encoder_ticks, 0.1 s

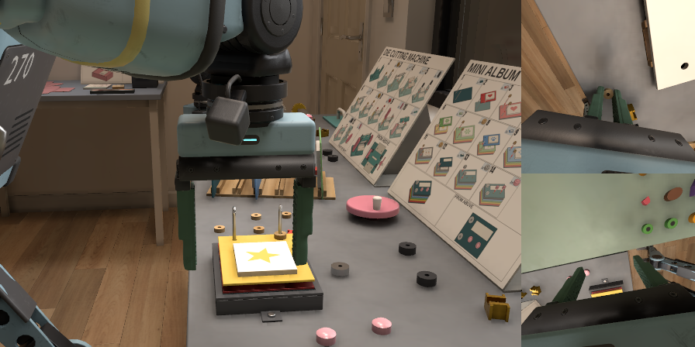R joints 118 78 -100 122 -94 84 -48, 398 -383 144, 0 -1 -100, -100 -3 0, 87. L joints 125 89 -130 106 -100 61 -101, 354 523 13, 1 1 -100, 86 -52 0, 17. Torso joints 417. Base. Camera 373 -842 348, 8 96 -27, 100 -8 0
3394,2936,909,3436,982,3003,1504,87,3468,3059,571,3259,911,2737,901,17,417,0,0,2048

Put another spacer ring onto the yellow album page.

3394,2937,909,3437,982,3003,1504,87,3482,3079,594,3277,912,2776,895,0,417,0,0,2048
